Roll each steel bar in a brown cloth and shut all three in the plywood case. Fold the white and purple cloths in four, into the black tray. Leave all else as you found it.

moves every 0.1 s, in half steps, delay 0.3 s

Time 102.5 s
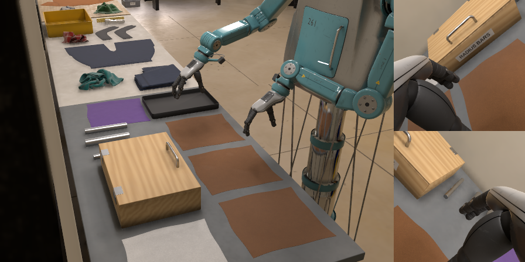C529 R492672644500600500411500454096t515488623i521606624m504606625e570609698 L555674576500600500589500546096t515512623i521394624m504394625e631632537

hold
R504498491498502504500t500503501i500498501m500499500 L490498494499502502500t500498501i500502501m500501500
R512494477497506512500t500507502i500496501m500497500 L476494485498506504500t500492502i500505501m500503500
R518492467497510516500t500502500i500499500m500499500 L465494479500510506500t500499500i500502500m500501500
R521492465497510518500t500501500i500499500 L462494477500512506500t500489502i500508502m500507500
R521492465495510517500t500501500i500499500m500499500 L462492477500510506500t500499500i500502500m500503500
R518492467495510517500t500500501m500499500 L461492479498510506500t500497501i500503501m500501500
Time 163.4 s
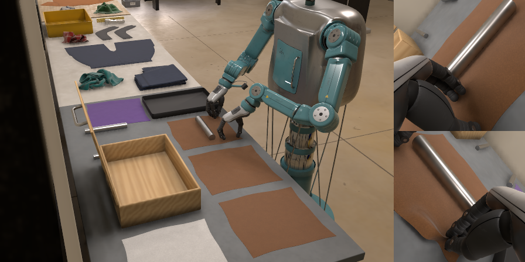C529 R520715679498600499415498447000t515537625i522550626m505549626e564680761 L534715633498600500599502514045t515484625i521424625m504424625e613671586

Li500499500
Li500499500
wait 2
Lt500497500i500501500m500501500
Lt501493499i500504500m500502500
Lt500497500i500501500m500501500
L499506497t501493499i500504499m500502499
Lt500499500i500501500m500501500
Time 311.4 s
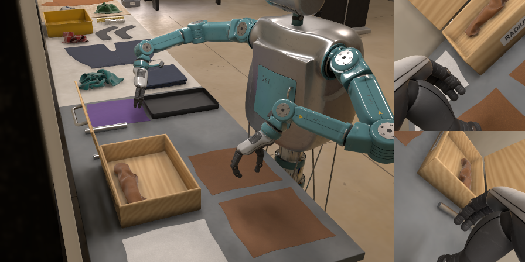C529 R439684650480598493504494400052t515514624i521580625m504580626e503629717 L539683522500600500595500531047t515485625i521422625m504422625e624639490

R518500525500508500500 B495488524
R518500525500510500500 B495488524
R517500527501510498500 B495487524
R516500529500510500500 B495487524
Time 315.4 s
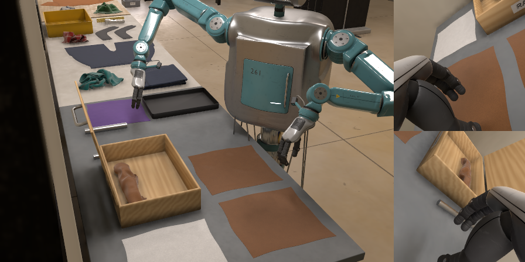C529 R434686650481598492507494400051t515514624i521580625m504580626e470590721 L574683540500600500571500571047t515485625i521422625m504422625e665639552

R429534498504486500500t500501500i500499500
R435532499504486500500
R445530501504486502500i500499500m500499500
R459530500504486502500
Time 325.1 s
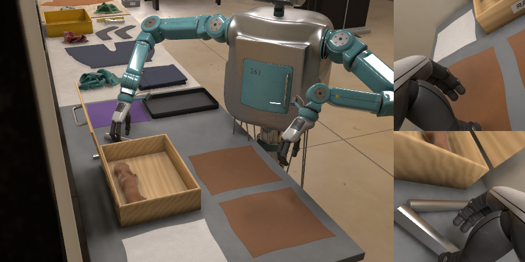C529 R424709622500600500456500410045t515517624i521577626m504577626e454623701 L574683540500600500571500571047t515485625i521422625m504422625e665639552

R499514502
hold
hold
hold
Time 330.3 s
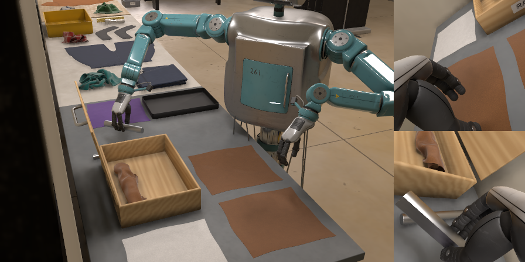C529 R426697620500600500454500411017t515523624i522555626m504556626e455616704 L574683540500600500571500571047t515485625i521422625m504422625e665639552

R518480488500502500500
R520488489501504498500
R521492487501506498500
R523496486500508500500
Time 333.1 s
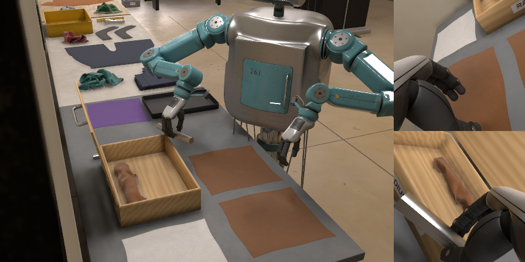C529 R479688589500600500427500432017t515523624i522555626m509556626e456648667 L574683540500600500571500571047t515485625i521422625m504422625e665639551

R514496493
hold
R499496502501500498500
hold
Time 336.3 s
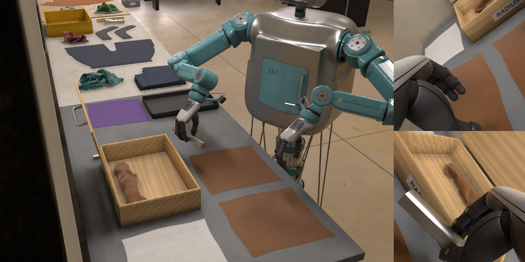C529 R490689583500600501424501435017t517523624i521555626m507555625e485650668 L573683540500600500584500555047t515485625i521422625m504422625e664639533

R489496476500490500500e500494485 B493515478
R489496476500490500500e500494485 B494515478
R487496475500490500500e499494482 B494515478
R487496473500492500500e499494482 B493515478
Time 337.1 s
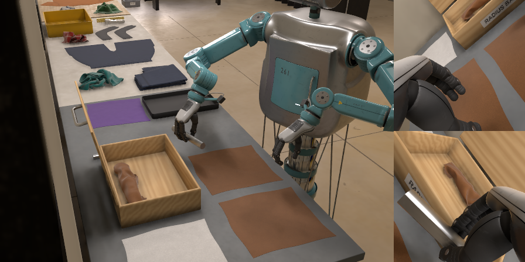C529 R490689583501600500423501436017t517523624i521555626m507554625e504647672 L572683540500600500591500542047t515485625i521422625m504422625e661639519

R489496476499492502500e499494482 B493515478
R489494476500490500500 B494515478
R489494476500490500500 B494515479
R487494475500492500500 B493514479
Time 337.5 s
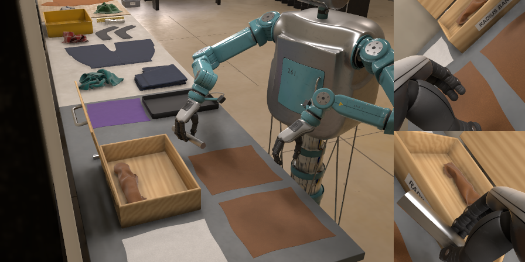C529 R490689584500600500423500436017t516523624i521555626m507555625e510646673 L572683540500600500593500537047t515485625i521422625m504422625e660639514

R489496476500492500500 B493514479
R490496476500492500500 B494514480
R490496478500492500500 B494514481
R490494476500492500500 B494513481
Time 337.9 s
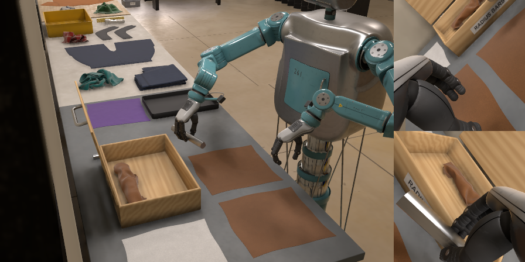C529 R490689584500600500423500436017t516523624i521555626m507555625e521645672 L572683540500600500596500529047t515485625i521422625m504422625e657639507

R489494480499492502500 B494513481
R491496479498492499500 B495513482
R491496481500494500500 B495512483
R490494478500494500500 B495511483
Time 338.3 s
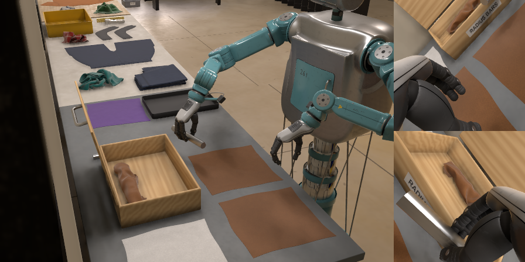C529 R490688584500600500423500436017t516523624i521555626m507555625e529644670 L572683540500600500597500524047t515485625i521422625m504422625e655639502

R491494481500492500500 B495511484
R492494484500494500500 B495510485
R494496484500494500500 B495510486
R493496486500494500500 B496509487
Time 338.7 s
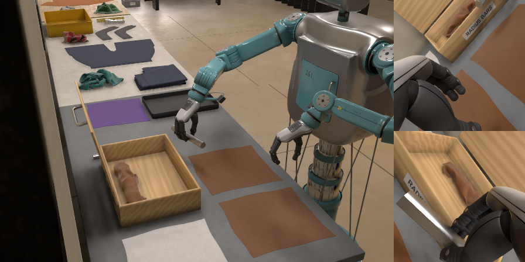C529 R490689584500600500423500436017t516523624i521555626m507555625e534643668 L571683540500600500598500519047t515485625i521422625m504422625e653639498

R494496484499494502500 B496508488
R493494486 B496508488
R494494489500496500500 B497508489
R496494490500496500500 B497507491
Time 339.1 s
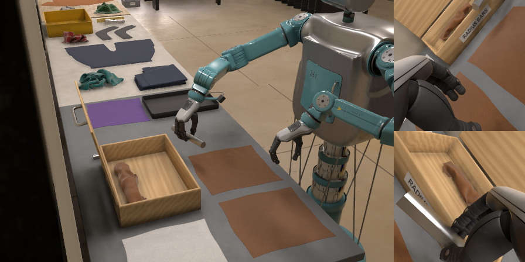C529 R490689584500600500423500436017t516523624i521555626m507555625e541642666 L571683540500600500599500514047t515485625i521422625m504422625e650639494

R496496490500496500500 B497506492
R497496492 B498505492
R497494492500498500500 B498504493
R496496494500498500500 B498503495
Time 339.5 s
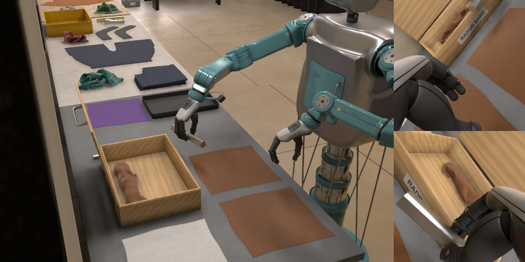C529 R490688584500600500423500436017t516523624i521555626m507555625e544641664 L571683540500600500599500511047t515485625i521422625m504422625e649639492

R498496495500498500500 B499503496
Rt504537487i498476488 B499502497
B499501498
hold
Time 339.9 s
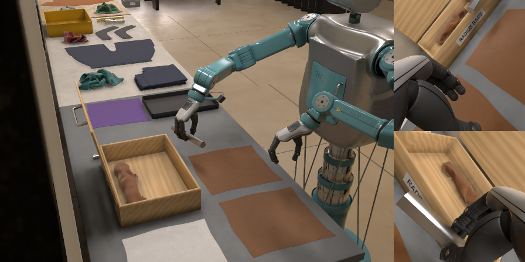C529 R490689585500600500423500436017t516523624i521555626m507555625e547641662 L571683540500600500600500509047t515485625i521422625m504422625e648639490

hold
hold
R530498495500504500500
R558502490502508501500
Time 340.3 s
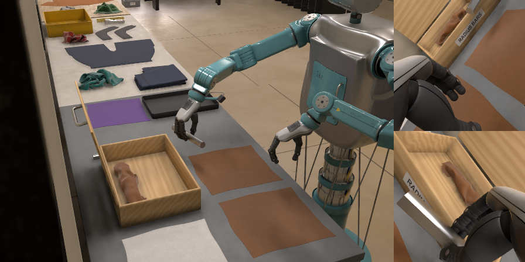C529 R490689585500600500423500436017t516523624i521555626m507555625e547641662 L571683540500600500600500508047t515485625i521422625m504422625e648639490

R570506488502510501500
R565506490502510501500
R562508491502510501500
R560508491500508500500
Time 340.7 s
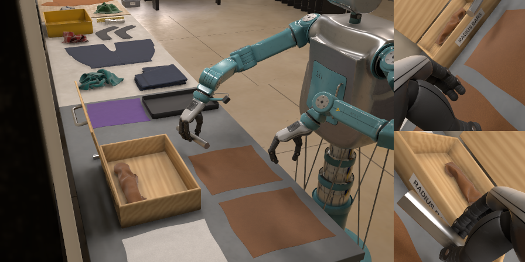C529 R496689584500600500421500438017t516523624i521555626m507555625e548643664 L571683540500600500600500508047t515485625i521422625m504422625e648639490

R558510492501508498500
R555510493503510499500
R551512491502510501500
R549512492500510500500
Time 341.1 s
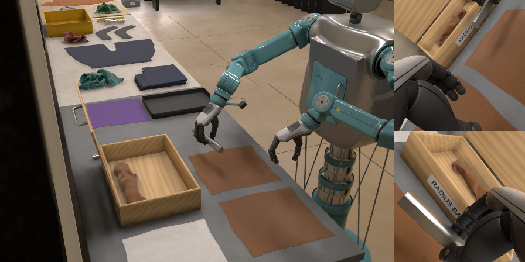C529 R509692582499600500417499444017t516523624i521555626m507555625e550648666 L571683540500600500600500508047t515485625i521422625m504422625e648639490

R545514495502508501500e508512492
R541514495503508499500e508510490
R536514496503510499500e511514489
R534514497502510501500e511514489
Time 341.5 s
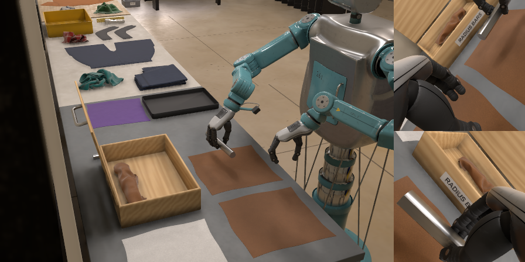C529 R520695580499600501413499451017t516523624i521555626m507555625e553652665 L571683540500600500600500508047t515485625i521422625m504422625e648639490

R533518499500506500500e511516494
R529520499501506498500e510516496
R527524498e511516494
R527528498502504501500e513516495
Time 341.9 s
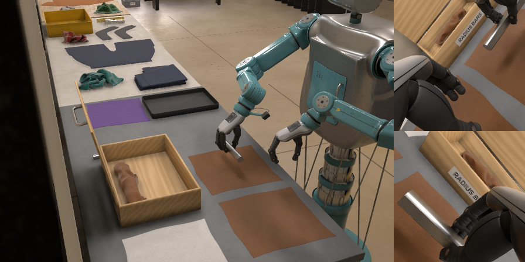C529 R529699580499600502410500457017t516523624i521555626m507555625e555656663 L571683540500600500600500508047t515485625i521422625m504422625e648639490

R524528499502504501500e513514495
R522526500500506500500e513514495
R515524500500506500500e512512496
R511520500e510510496
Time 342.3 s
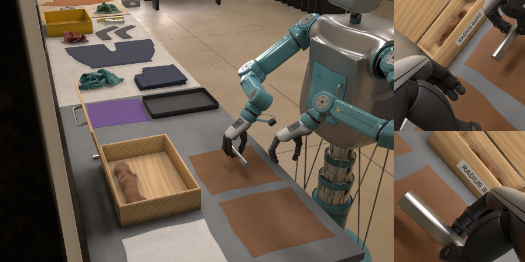C529 R535706579499600503408500460017t516523624i521555626m507555625e558660662 L571683540500600500600500508047t515485625i521422625m504422625e648639490

R506514500e505506498
R504510500e503504499
R502510501e503504499
R502508501e503504499
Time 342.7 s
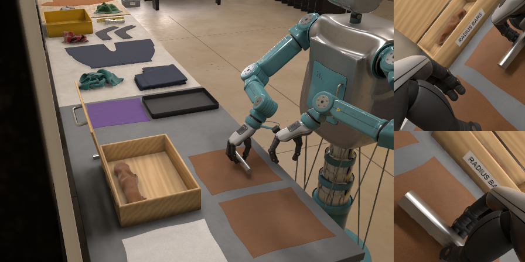C529 R538711580499600503407500463017t516523624i521555626m507555625e561662661 L571683540500600500600500508047t515485625i521422625m504422625e648639490

R502506501e503502499
R502502501e501500498
R502500501e501500498
Re499500497
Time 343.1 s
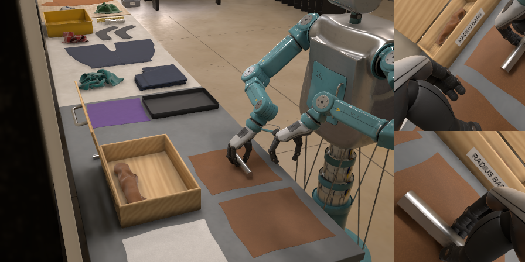C529 R538714580499600503407500463017t516523624i521555626m507555625e561663661 L571683540500600500600500508047t515485625i521422625m504422625e648639490

hold
Rt503540484i498473487m498485493
R500494500
hold
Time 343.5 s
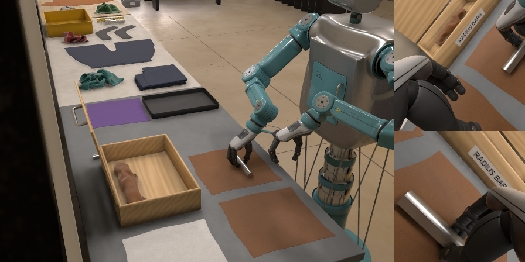C529 R538715580499600503407500463017t516523624i521555626m507555625e562663661 L571683540500600500600500508047t515485625i521422625m504422625e648639490

Rt503541484i498472486m505485493
R501494498
hold
hold
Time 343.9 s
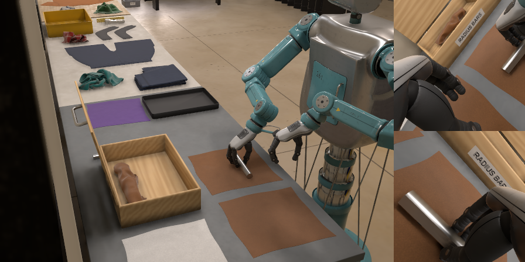C529 R538715580499600503407500463016t516523624i521555626m501554626e561663661 L571683540500600500600500508047t515485625i521422625m504422625e648639490

hold
R500500500t501522494i499485494m502492496
Rt500499500i500499500m500499500
Ri500501500m500501500
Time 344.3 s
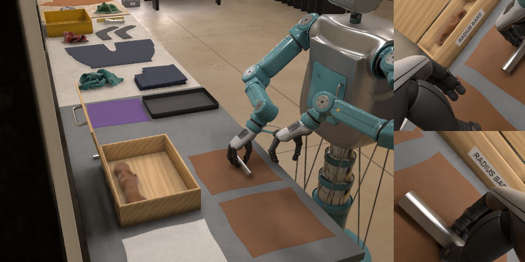C529 R538714579499600503407500463017t516523625i521554626m502554627e561663661 L571683540500600500600500508047t515485625i521422625m504422625e648639490

Rt500499500i500502500m499502500
Rt500500499i500502499m500502499
Rt500499499i500502499m500503499
Rt500498499i499507499m500507499
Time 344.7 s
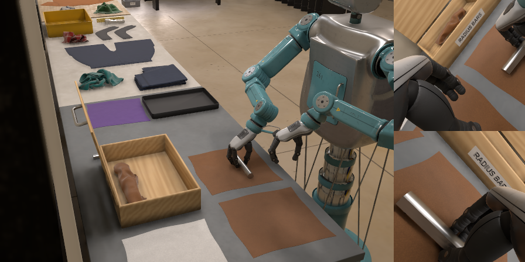C529 R538714579499600503407500463021t516519625i521556627m503555627e561663661 L571683540500600500600500508047t515485625i521422625m504422625e648639490

Rt499501500i500508499m501509499
Ri500508500m501509500
Rt499504500
Rt500502500i500504500m501504500
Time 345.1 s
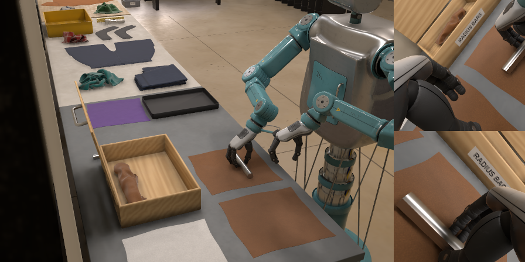C529 R538714579499600503407500463025t516518624i521559626m503559626e561663661 L571683540500600500600500508047t515485625i521422625m504422625e648639490

Rt500502500
R500500500t499500500i500504500m500503499
hold
R502498501t499498500i500504500m500504500
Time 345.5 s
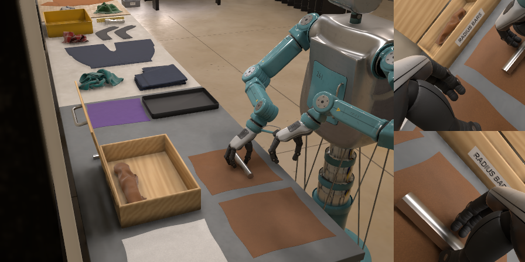C529 R538714579499600503407500463033t515519624i521567625m504568626e561663661 L571683540500600500600500508047t515485625i521422625m504422625e648639490

Rt500497500i500503500
Rt500495500i500504500m500504500
R502500501t500498500i500503500m500503500
Rt500501500
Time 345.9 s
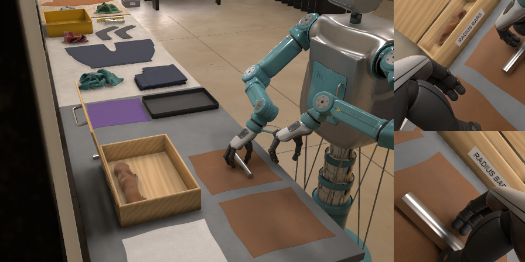C529 R538714580499600503407500463039t515518624i521572625m504572625e561663661 L571683540500600500600500508047t515485625i521422625m504422625e648639490

Rt500503500
hold
hold
R499484502500502500500i500501500m500501500 L499502502
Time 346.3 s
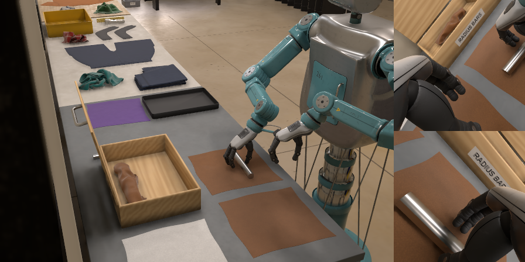C529 R539714580499600503407500463043t515517624i521575625m504575625e561663661 L571683540500600500600500508047t515485625i521422625m504422625e648639490

R499468502498502499500t500499500
R499464502496502498500 L500506504
R501468503496502498500i500501500m500501500 L500508506
R501476503 L500510506
R500484504498502499500i500501500m500501500 L498510506
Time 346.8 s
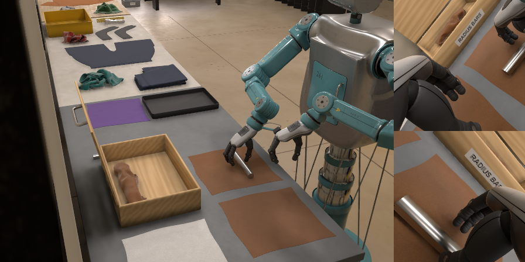C529 R539711580499600503407500464043t515518624i521576625m504576625e561663662 L571683540500600500600500508047t515485625i521422625m504422625e647639490

R501492509 L498514510500496500500
R504498512498502499500 L496516514500492500500
R507502520499502502500e497500518 L496520516499492502500
R508502527499502502500t500499500m500501500 L495526517499492502500
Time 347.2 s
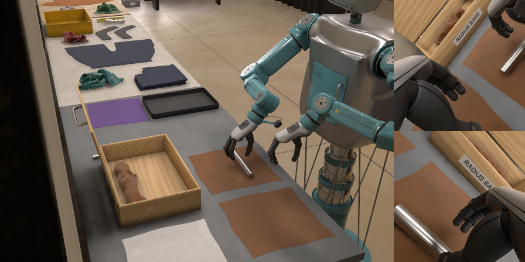C529 R539706580500600501406500465045t515517624i521577625m504577625e560662663 L571685541500600500600500508047t515485625i521422625m504422625e647641491

R509502536500502500500 L493530521500490500500
R510504543500502500500i500501500 L492532525500490500500
R512506548500504500500 L492538529499490502500
R514506554t500499500 L491542531499492502500
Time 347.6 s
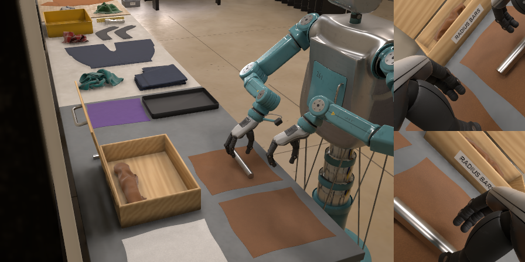C529 R540705584499600499406499466045t515517624i521577625m504577625e559662667 L570690545499600500599501514047t515485625i521422625m504422625e644646493

R516508561500502500500 L491544533500492500500
R516510565 L490546535500490500500
R518514571502502501500e510496565 L488550538499490502500
R517514568502504501500e510492563 L489550537499492502500
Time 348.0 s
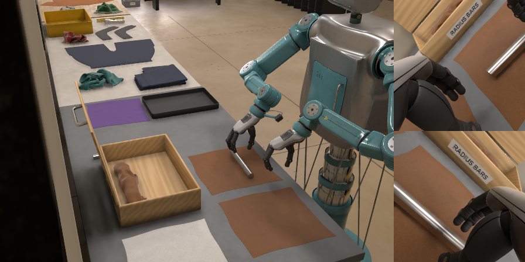C529 R543706596499600499405499468047t515516624i521578625m504578625e561664680 L568699551499600500598501522047t515485625i521422625m504422625e638655501

R510508543500502500500 L493532523
R505504515
hold
hold
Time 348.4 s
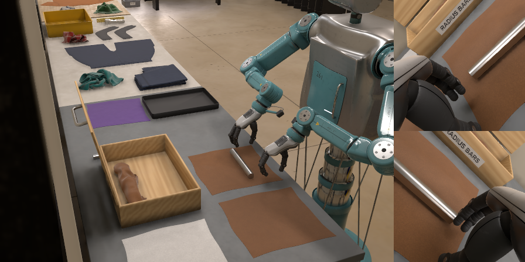C529 R546709610498600499405498470047t515516624i521578625m504578625e563663692 L565709559499600499596501528047t515485625i521422625m504422625e635663508

hold
hold
hold
R498502499
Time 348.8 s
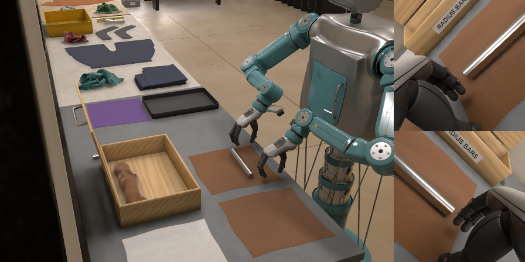C529 R547709611498600499405498470047t515516624i521578625m504578625e563663692 L565709559498600499596502528047t515485625i521422625m504422625e635663508

L500500500500498500500
hold
hold
R502508501 L500510500
R504516502 L500518500
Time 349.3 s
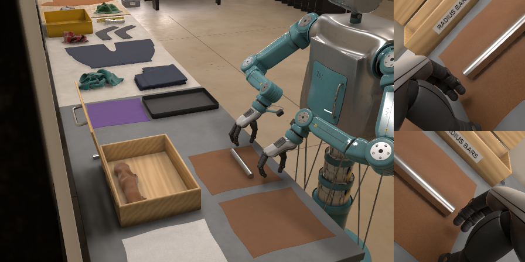C529 R546710611498600499405498470047t515516624i521578625m504578625e563663692 L565709559498600499596502528047t515485625i521422625m504422625e635663508

R503520503 L502520501
R501518503 L502516501
R502516501 L502514501
R502512501 L500512500
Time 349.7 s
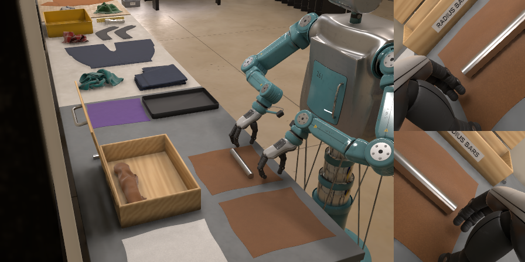C529 R547711611499600499405498470047t515516624i521578625m504578625e564664693 L565711559498600499596502529047t515485625i521422625m504422625e635663508

R500508500 L500510500
R500506500 L500508500
R500504500
hold
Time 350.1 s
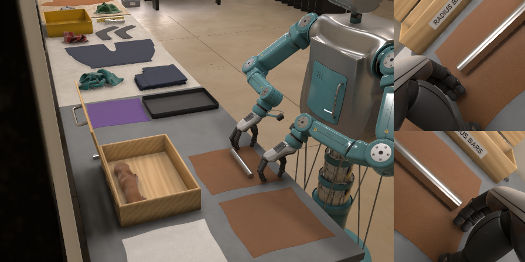C529 R547715611499600499405498470047t515516624i521578625m504578625e565665693 L565714559498600499596502529047t515485625i521422625m504422625e636664509

Rt501499500
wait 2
Rt501503500i500498500m500499500 Lt500497500i500502500m500501500
R498504499t501507500i500496500m500498500 L500506500t501493499i500504499m500503499
Rt501510499i500494499m500497499 Lt501490499i500506499
Ri500495499m500497499 Lt501492499m500503499
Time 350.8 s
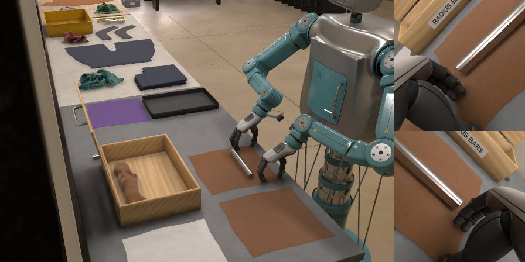C529 R547715611499600499405499470047t514516624i521578625m504578625e565665693 L565715559499600499596501529048t515485624i521422625m504422625e636664509

Rm500497500 Li500503500m500502500
Rt500501500i500499500 L498504499m500502500
Rm500498500 Lt500498500m500502500e497496497
R497502501 Lt500498500i500501500m500502500
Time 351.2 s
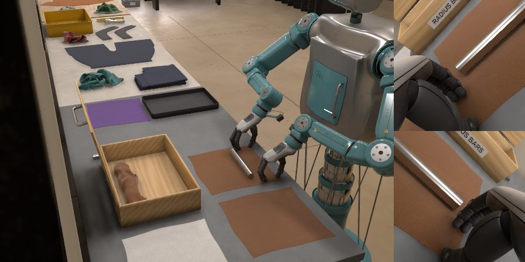C529 R547715611499600499405499470034t515524623i521571624m504574625e565665693 L565715559499600499596501529035t515477623i521428624m504426624e636664509

Rt500499501m500499500 L499504497
Lt500500501
R498504499t500500501i500499500m500499500 Lt500499500m500501500
Rt500496501i500501501m500500501 L498504499
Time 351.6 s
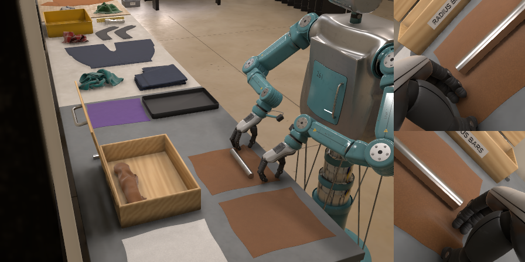C529 R547715611499600499405499470033t515524623i521571625m504573625e565665693 L565715559499600499596502529032t515476623i521430624m504428625e635664509

R497504501 Lt500504501i500498501m500499501
R497504501t500496500 Lm500499501
Rt500496500 L499504497t500505501
Rt500499500i500499500m500499500 Lt500502501
R500504500 Lt500497500i500503500m500502500
Rt500505499i500496499m500498499 L501506498t500492499i500505499m500503499
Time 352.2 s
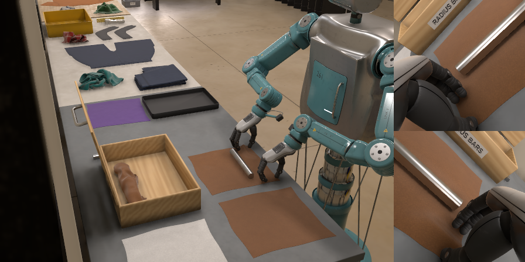C529 R546715611499600499405498470035t515522624i521572626m504572626e565665693 L565715559498600499596502529034t515477624i521428625m504428625e635664509

R498504499t500509499i500494499m500497499 Lt501491498i500506499m500504499
Rt501512498i500493499m500496499 Lt501492498i500505499
Rt501515497i500491498m500494499 L498504499m500502500
Rt501510498 Lt500499500
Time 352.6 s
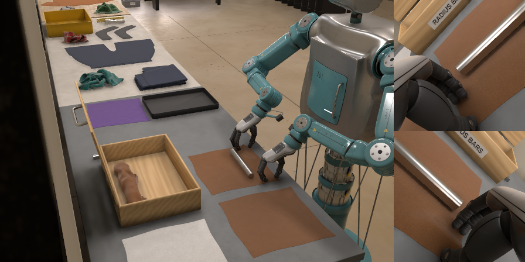C529 R547715611499600499405498470032t515524624i521570625m504571625e565665693 L565715559499600500596502529028t515473624i521432625m504430625e635664509

Rt500503500i500497500 Lt500501501i500500501
Rt500498501i500500501
R498500499t499495501i500503501 L500504500t500500501i500501500m500501500
Rt499492502i500505501m500502501
